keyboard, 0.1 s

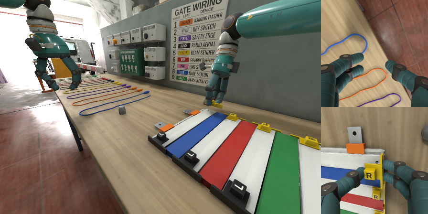R 180 145 376, -19 96 -19, 70 27 66, 25, tips 0 -22 146, 12 20 146, -12 20 146. L -326 90 386, 2 100 1, -98 2 -22, 36, tips 0 27 146, 12 -26 147, -12 -26 147. Base. Head 0 24. Camera 1056, 0 41 91, 100 0 0

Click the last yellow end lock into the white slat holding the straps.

R> f5 w3 e1 x15
